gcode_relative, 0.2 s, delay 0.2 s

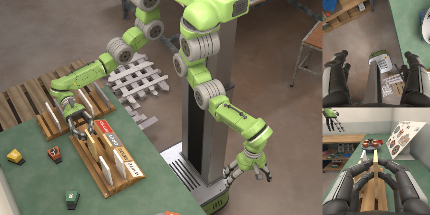R 524 59 194, 0 97 -25, 100 0 0, 3, tips 18 -10 146, 18 9 146, -18 9 145, -18 -10 146. L 135 579 217, 0 -1 -100, 91 -41 0, 126, tips 18 74 147, 18 -74 147, -18 -74 147, -18 74 147. Base. Camera 776 1118 1447, -34 -59 -73, -85 53 -4

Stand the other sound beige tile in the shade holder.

T1 G91 G1 X-1.1 Y2.2 Z-3.1 A0.7 B-0.1 C0.1 S0.2
T2 G91 G1 X-0.3 Y-0.1 Z0.1
